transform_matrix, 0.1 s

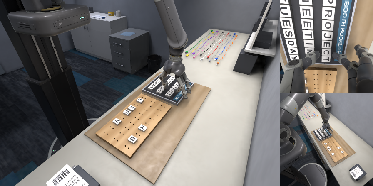R 583 250 846, 0 0 -100, 99 -16 0, 40, tips 0 -34 176, 30 96 176, 0 29 178, -30 99 175. Camera 755 -492 1373, -36 71 -60, 90 44 -2
matrix: 0.162 0.987 0.003 0.583 0.987 -0.162 -0.003 0.250 -0.002 0.003 -1.000 0.846; gripper: 0.040; thumb: 0.000 -0.034 0.176; index: 0.030 0.096 0.176; middle: 0.000 0.029 0.178; ring: -0.030 0.099 0.175

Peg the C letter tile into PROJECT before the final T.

matrix: 0.162 0.987 0.001 0.577 0.987 -0.162 -0.004 0.255 -0.004 0.001 -1.000 0.879; thumb: 0.000 -0.032 0.176; index: 0.030 0.118 0.163; middle: 0.000 0.030 0.178; ring: -0.030 0.115 0.165
